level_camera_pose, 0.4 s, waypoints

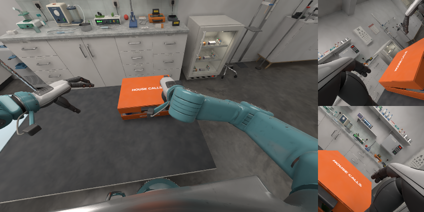R 24 336 323, -5 93 37, -13 -37 92, 96, tips 15 -12 123, 21 106 124, 4 106 125. L -306 319 293, 23 87 45, -39 50 -77, 96, tips 15 12 123, 21 -106 124, 4 -106 125. Base. Head -8 52. Camera 521, 0 79 62, 100 0 0
R506584331495593537487463592096t500500500i500500500m500500500 L423580323523587545461550423096t500500500i500500500m500500500 B500500500 E500500

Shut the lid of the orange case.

R498595328495592538487461591096i501501500
